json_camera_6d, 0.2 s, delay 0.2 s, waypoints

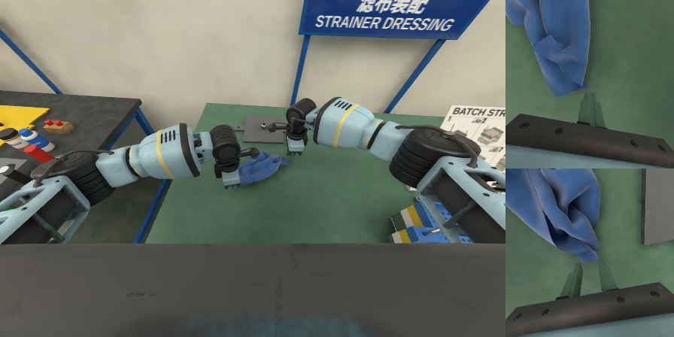R 149 -49 686, 0 58 81, 2 -81 58, 28. L -69 57 595, 1 58 81, 19 80 -57, 0. Base. Head 0 54. Camera 568, 0 -58 -81
{"right": {"position": [0.149, -0.049, 0.686], "rotation": [-1.000, -0.017, 0.016, 0.024, -0.814, 0.580], "gripper": 0.028}, "left": {"position": [-0.069, 0.057, 0.595], "rotation": [0.981, -0.162, 0.105, 0.193, 0.797, -0.572], "gripper": 0.000}, "base": [0.000, 0.000, 0.000], "head": [-0.001, 0.951]}

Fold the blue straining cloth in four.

{"right": {"position": [0.147, -0.045, 0.690], "rotation": [-1.000, -0.011, 0.011, 0.015, -0.815, 0.580], "gripper": 0.028}, "left": {"position": [-0.070, 0.058, 0.597], "rotation": [0.998, -0.057, 0.030, 0.064, 0.811, -0.581], "gripper": 0.002}, "base": [0.000, 0.000, 0.001], "head": [-0.003, 0.950]}
